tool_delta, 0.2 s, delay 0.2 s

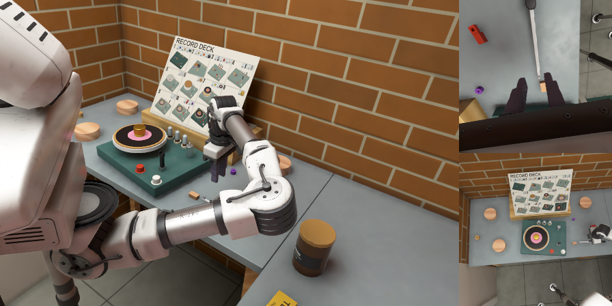R 13 590 825, 0 100 1, -53 1 -85, 30. Base. Camera 719, 4 52 85, 100 -8 0

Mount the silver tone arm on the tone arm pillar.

R599514520499501511500 B500500500
